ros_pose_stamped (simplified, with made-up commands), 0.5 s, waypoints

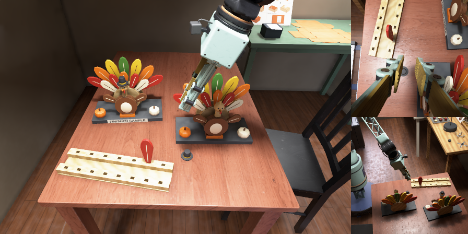R 573 -506 243, 37 -2 -93, -10 -100 -1, 27. Base. Camera 608 4 616, 0 -76 -65, -100 -1 2
pose: {position: {x: 0.5729, y: -0.5056, z: 0.2428}, orientation: {x: 0.981, y: -0.048, z: 0.188, w: 0.003}}
gripper: {position: 0.0267}
base: {forward: 0.0000, left: 0.0000, turn_left: 0.000}

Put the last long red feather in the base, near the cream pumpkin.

pose: {position: {x: 0.6930, y: -0.4379, z: 0.1795}, orientation: {x: 0.994, y: -0.075, z: 0.079, w: 0.007}}
base: {forward: -0.0001, left: 0.0000, turn_left: 0.000}
